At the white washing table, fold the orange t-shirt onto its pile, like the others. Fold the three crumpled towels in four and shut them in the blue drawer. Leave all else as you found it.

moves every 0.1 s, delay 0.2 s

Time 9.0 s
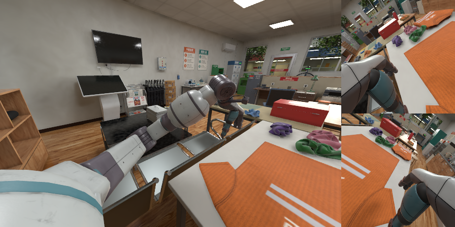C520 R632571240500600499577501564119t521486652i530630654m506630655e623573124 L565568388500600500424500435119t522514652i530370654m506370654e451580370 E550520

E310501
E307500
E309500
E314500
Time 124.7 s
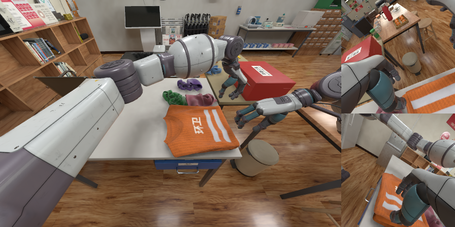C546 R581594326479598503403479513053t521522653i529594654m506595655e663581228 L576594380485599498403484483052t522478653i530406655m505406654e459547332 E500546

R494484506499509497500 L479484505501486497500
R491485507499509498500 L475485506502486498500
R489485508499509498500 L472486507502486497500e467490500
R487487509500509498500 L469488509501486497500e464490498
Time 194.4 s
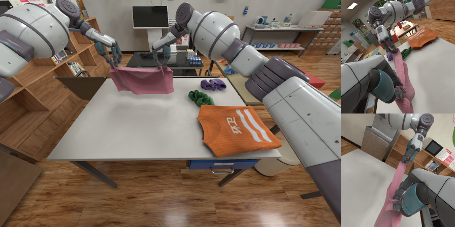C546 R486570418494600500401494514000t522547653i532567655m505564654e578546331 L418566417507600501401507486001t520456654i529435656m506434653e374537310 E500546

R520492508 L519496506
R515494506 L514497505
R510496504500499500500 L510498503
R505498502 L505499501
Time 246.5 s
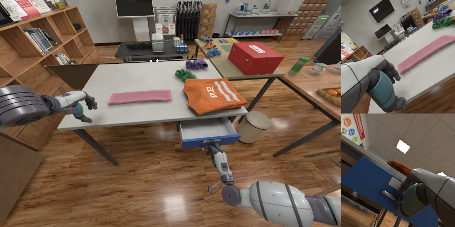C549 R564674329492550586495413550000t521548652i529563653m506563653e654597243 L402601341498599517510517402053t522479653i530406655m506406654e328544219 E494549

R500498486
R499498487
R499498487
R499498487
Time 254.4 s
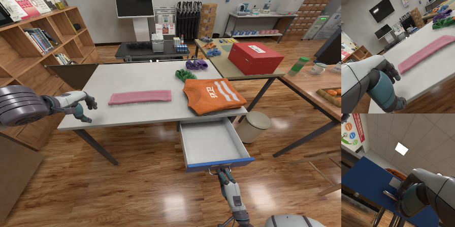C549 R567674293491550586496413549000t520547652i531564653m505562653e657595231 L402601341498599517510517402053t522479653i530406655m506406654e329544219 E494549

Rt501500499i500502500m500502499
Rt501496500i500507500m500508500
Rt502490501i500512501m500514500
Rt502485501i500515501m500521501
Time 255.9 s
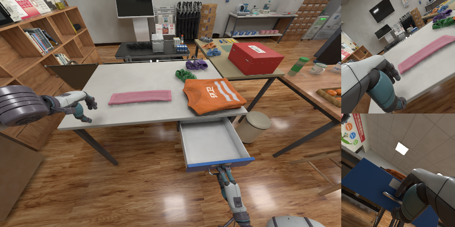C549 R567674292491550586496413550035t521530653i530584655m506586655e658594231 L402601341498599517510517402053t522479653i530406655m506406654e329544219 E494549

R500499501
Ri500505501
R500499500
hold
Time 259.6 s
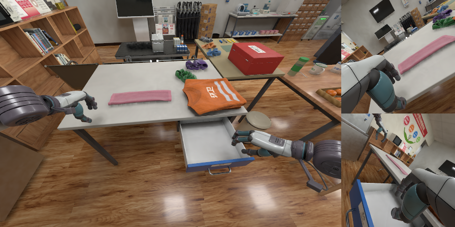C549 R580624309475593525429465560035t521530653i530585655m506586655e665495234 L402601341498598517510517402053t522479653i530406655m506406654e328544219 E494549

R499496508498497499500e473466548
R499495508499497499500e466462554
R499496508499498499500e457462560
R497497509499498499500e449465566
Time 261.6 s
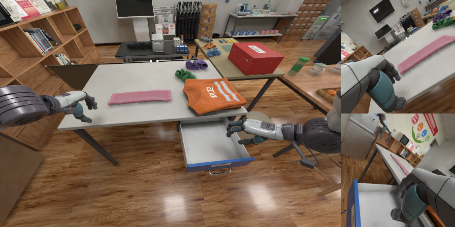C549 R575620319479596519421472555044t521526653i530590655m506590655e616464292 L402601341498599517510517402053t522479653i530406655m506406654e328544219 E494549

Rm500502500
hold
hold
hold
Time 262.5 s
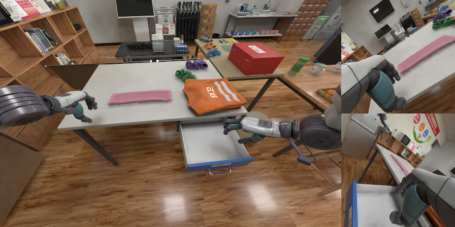C549 R574619320480596520420472554056t521520653i530596655m506596655e616463291 L402601341498599517510517402053t522479653i530406655m506406654e329544219 E494549

R501498509505503499500
R501497512506503499500
R502497514508503499500
R504496516509504498500
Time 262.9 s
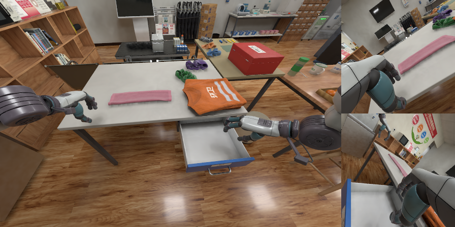C549 R575618323481595526422470554056t521520653i530596655m506596655e618463289 L402601341498599517510517402053t522479653i530406655m506406654e329544219 E494549

R505496517509505498500
R506495518510506497500e514506491
R508495519510507496500e517507488
R510495519511507496500e519508488
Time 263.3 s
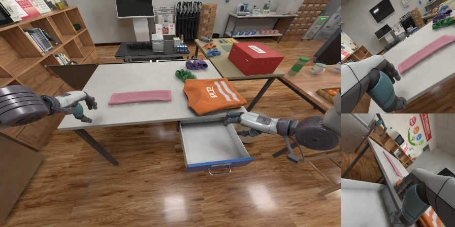C549 R576616331485591538424465555056t521520653i530596655m506596655e623465286 L402601341498599517510517402053t522479653i530406655m506406654e329544219 E494549

R512494520511508495500e519509487
R514495520510509494500e519510487
R516495520510510493500e520511486
R518494519510510491500e521512485
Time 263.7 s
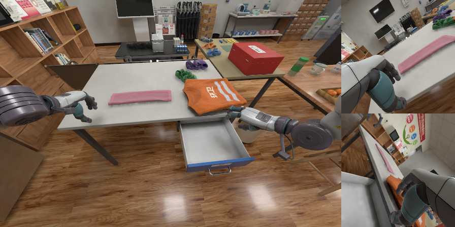C549 R581614339496585552428462557056t521520653i530596655m506596655e630468282 L402601341498599517510517402053t522479653i530406655m506406654e329544219 E494549

R520495516508511491500e522514483
R521496514507511490500e522515483
R523498512506512489500e522517484
R523499509504512489500e521518484
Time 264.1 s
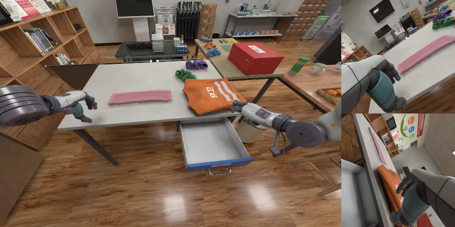C549 R589612347514578561432463563056t521520653i530596655m506596655e638473276 L402601341498598517510517402053t522479653i530406655m506406654e329544219 E494549

R524501506502513489500e521519483
R524503502500512488500e521521483
R523504499497512488500e521522482
R522505496495511488500e521523481
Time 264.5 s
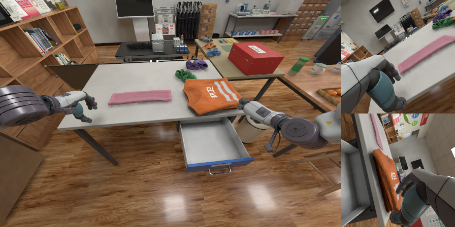C549 R600611350536571560438470573056t521520653i530596655m506596655e647480269 L402601341498599517510517402053t522479653i530406655m506406654e329544219 E494549

R521508493492511488500e520526481
R520509490491510489500e520527480
R518508489489509491500e518527480
R515506488488509492500e519528479
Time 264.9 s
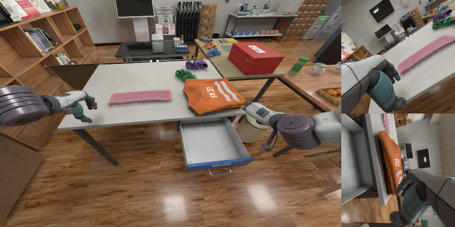C549 R610614348556568547446486583056t521520653i530596655m506596655e655489261 L402601341498599517510517402053t522479653i530406655m506406654e329544219 E494549

R513505488486508494500e516530480
R510505489486507497500e516531478
R507502491486506499500e514531480
R503501491485506501500e513533482
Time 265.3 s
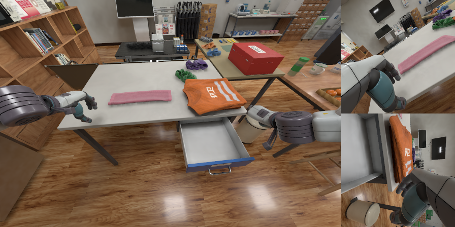C549 R616617342567569528456506590056t521520653i530596655m506596655e663501253 L402601341498598517510517402053t522479653i530406655m506406654e329544219 E494549

R498498492485504503500e511533484
R492498493486502506500e510536484
R488495495486500508500e508536487
R483495495486498509500e506536492
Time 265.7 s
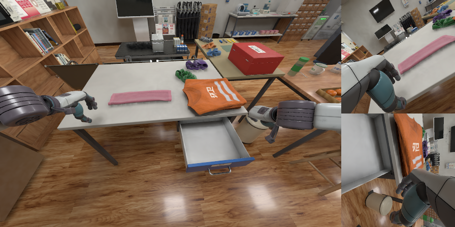C549 R617617338567574509461523589056t521520653i530596655m506596655e668514245 L402601341498599517510517402053t522479653i530406655m506406654e329544219 E494549

R478492495487496510500e505533494
R474491495487493512500e502535497
R471488496488491513500e502535498
R468485496489489514500e501534500
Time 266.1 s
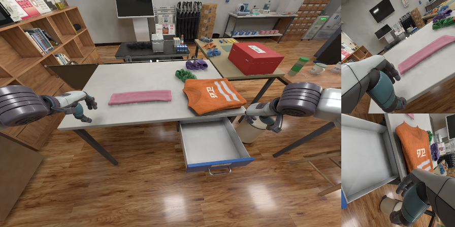C549 R609615335556583497454534582056t521520653i530596655m506596655e671527241 L402601341498598517510517402053t522479653i530406655m506406654e329544219 E494549

R467482497491487514500e499534503
R466480497492486515500e498531505
R466477497493485515500e497530507
R466477495494484515500e496528509
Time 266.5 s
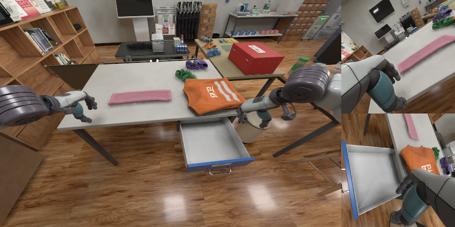C549 R595608334540591493435534567056t521520653i530596655m506596655e671541241 L402601341498598517510517402053t522479653i530406655m506406654e329545219 E494549

R468474496496484515500e494526511
R469473496497484514500e495524511
R471472495498484514500
R473472495499484513500
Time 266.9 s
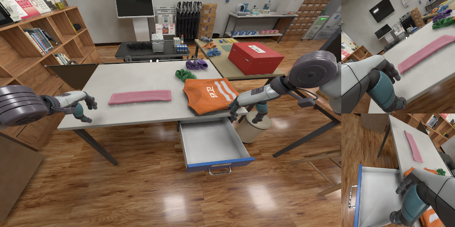C549 R581598332522597493415523548056t521520653i530596655m506596655e670552245 L402601341498599517510517402053t522479653i530406655m506406654e329544219 E494549

R476472495500485513500
R478473495501485512500e495515510
R481475494501486511500e495512510
R483477494501488510500e494511511
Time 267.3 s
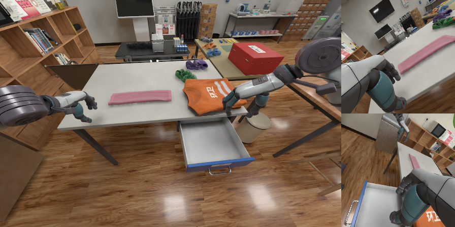C549 R569587330505600496404506527056t521520653i530596655m506596655e667561250 L402601341498599517510517402053t522479653i530406655m506406654e329544219 E494549

R485479495501489510500e494512510
R487480495502490508500e495509509
R489483495502491507500e495509508
R492486496501493506500e496506507
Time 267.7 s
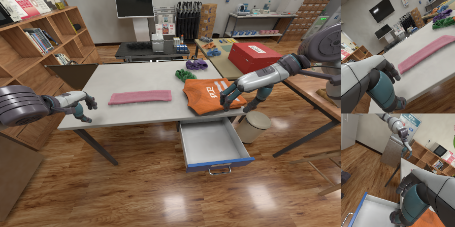C549 R562577328491600499401492510056t521520653i530596655m506596655e665565254 L402601341498599517510517402053t522479653i530406655m506406654e329544219 E494549

R494489497501495505500e497505505
R496492498501496503500e498503504
R497495498500497502500
hold
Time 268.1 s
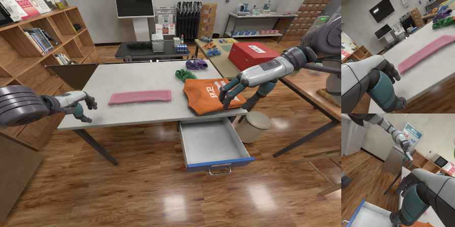C549 R558572326484599500401484500056t521520653i530596655m506596655e663568257 L402601341498599517510517402053t522479653i530406655m506406654e329544219 E494549

hold
hold
R496501504i500501500
R492502509
R486503515500500499500
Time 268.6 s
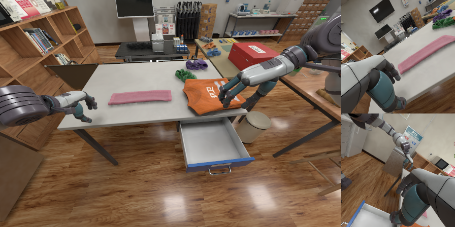C549 R558571326483598499402483499056t521520653i530596655m506596655e662569258 L402601341498599517510517402053t522479653i530406655m506406654e329544219 E494549

R482504519
R476506523501499499500
R474507526501499498500
R473507527
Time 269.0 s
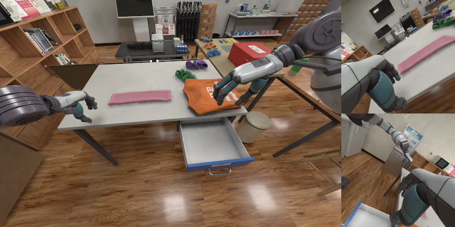C549 R553572331484599499401484499057t521520653i530596655m506596655e657574266 L402601341498599517510517402053t522479653i530406655m506406654e329544219 E494549

R472507527
R472508526500499499500
R472508526501499498500
R472508526
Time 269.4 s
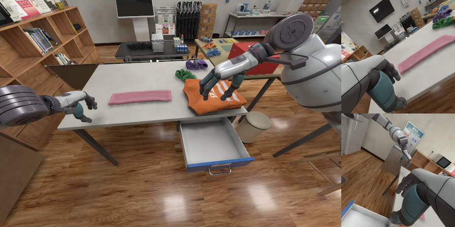C549 R542575341485599499401485497057t521520653i530596655m506596655e646581281 L402601341498599517510517402053t522479653i530406655m506406654e329544219 E494549

R472508525501500499500
R472509525501499499500
R472509524501499498500
R471509524
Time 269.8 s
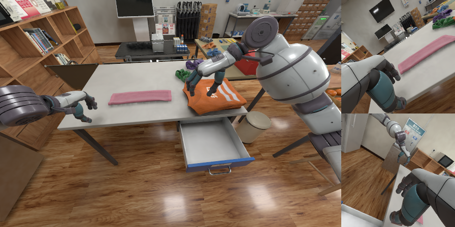C549 R531579352488599499401488496057t521520653i530596655m506596655e634585294 L402601341498599517510517402053t522479653i530406655m506406654e329544219 E494549

R471509524501500499500
R471509524501500499500
R472509524501499498500
R472510523
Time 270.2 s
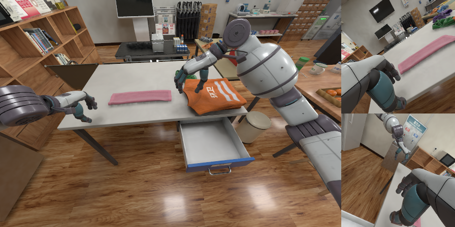C549 R519582362490599499401490495057t521520653i530596655m506596655e622587304 L402601341498599517510517402053t522479653i530406655m506406654e329544219 E494549

R471510522501499499500
R471510522501500499500
R471510522501500499500
R471510522501500499500
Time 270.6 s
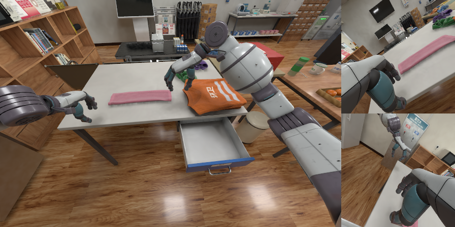C549 R508586372492600499401492494057t521520653i530596655m506596655e610587312 L402601341498599517510517402053t522479653i530406655m506406654e329544219 E494549

R470511522
R470511522501499499500
R470512521501499498500e472494514
R470512520
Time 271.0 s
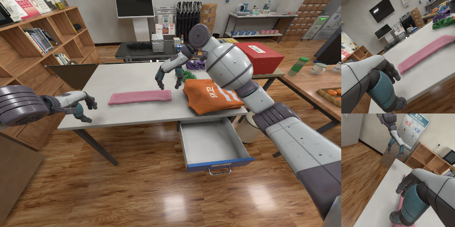C549 R496591381494600499400494493057t521520653i530596655m506596655e598587319 L402601341498599517510517402053t522479653i530406655m506406654e329544219 E494549

R470511520501500499500
R470513520
R470512520501500499500
R470513520
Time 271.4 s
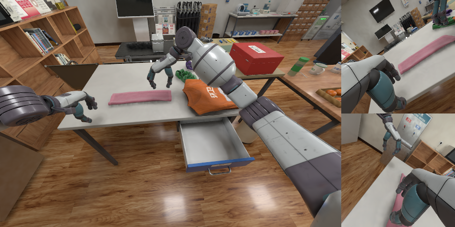C549 R484596389496600499400496492057t521520653i530596655m506596655e586585325 L402601341498599517510517402053t522479653i530406655m506406654e329544219 E494549

R469513519501499499500
R469514519
R468513519501499499500
R469514518
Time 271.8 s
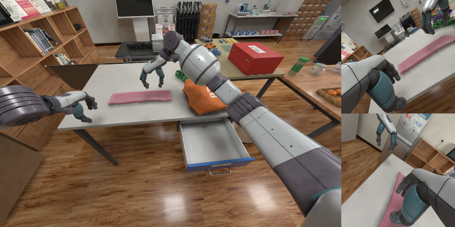C549 R471601397497600499400497492057t521520653i530596655m506596655e572583329 L402601341498599517510517402053t522479653i530406655m506406654e329544219 E494549

R469513517501500499500
R472512516501500499500
R475511514501500499500
R481509511
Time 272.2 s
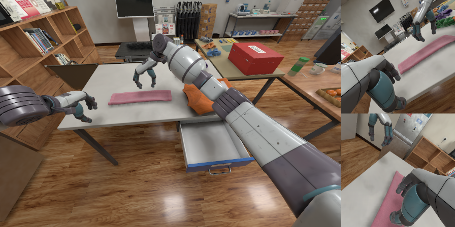C549 R459607404499600499400499491057t521520653i530596655m506596655e557580332 L402601341498599517510517402053t522479653i530406655m506406654e329544219 E494549

R487506507
R494503504501500500500
R498501501
hold
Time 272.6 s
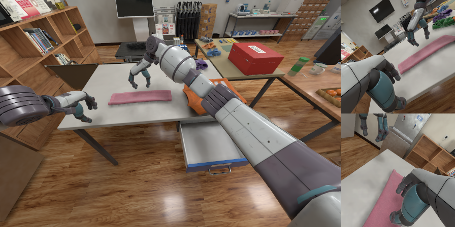C549 R450611409500600500400500490057t521520653i530596655m506596655e547576333 L402601341498599517510517402053t522479653i530406655m506406654e329544219 E494549

hold
hold
R499503501
R497506501
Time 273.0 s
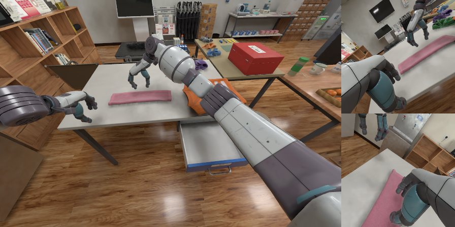C549 R450611409500600500400500490057t521520653i530596655m506596655e546576333 L402601341498599517510517402053t522479653i530406655m506406654e329544219 E494549

R495510501
R493513500
R493517500
R494520500e495503500
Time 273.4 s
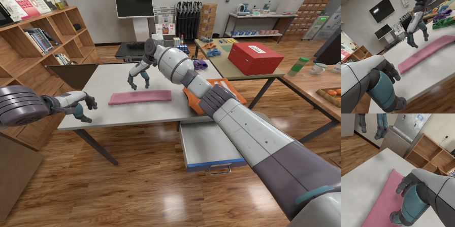C549 R448614410500600500400500490057t521520653i530596655m506596655e545577333 L402601341498599517510517402053t522479653i530406655m506406654e329544219 E494549

R495521501e495503500
R497519501500499500500
R498519500
R498516500500500500500
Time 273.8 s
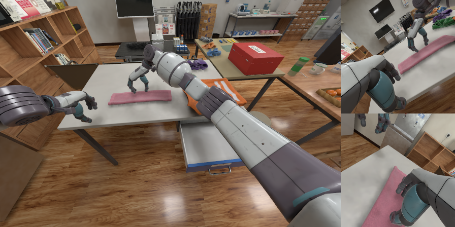C549 R446621410500600500400500490057t521520653i530596655m506596655e542578332 L402601341498599517510517402053t522479653i530406655m506406654e329544219 E494549

R499513500
R500509500
R501505500
hold
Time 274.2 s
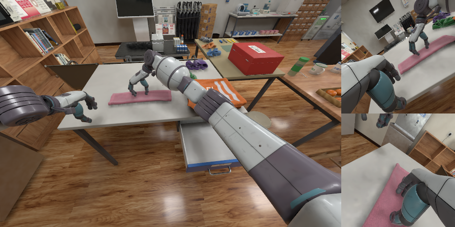C549 R445628410500600500401500490057t521520653i530596655m506596655e540580331 L402601341498599517510517402053t522479653i530406655m506406654e329544219 E494549

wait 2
R500501500
R500503500
R500504500
R500504500
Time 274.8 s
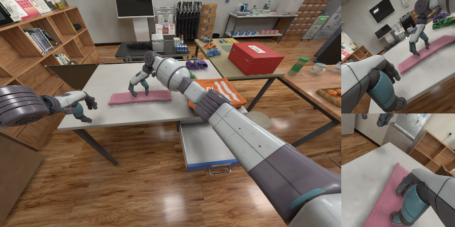C549 R446628410500600500401500490057t521520653i530596655m506596655e540581331 L402601341498599517510517402053t522479653i530406655m506406654e329544219 E494549

R500504500
R500504500
R500504500
R500504500
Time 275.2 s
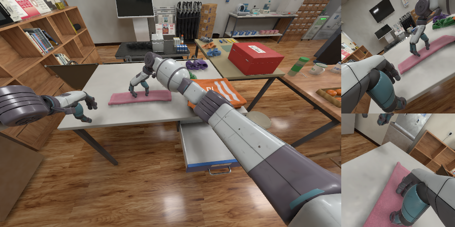C549 R446630410500600500401500490057t521520653i530596655m506596655e540582330 L402601341498599517510517402053t522479653i530406655m506406654e329544219 E494549

R500504500
R500504500m500501500
R500504500t501499500
hold
